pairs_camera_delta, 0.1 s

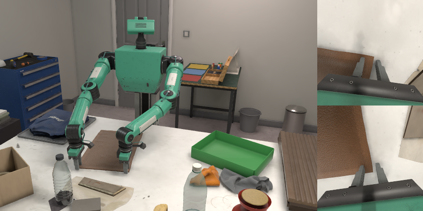R -432 322 1592, 0 91 42, -11 41 -90, 30. L -171 337 1569, -1 90 43, -11 43 -90, 31. Base. Camera 1687, 2 -94 -35

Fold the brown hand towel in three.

R: position x=+0 y=+1 z=+2 rotation rx=-0.4 ry=+0.0 rz=-0.1 | L: position x=+0 y=+1 z=+1 | base forward=+0 left=+0 turn_left=+0.0
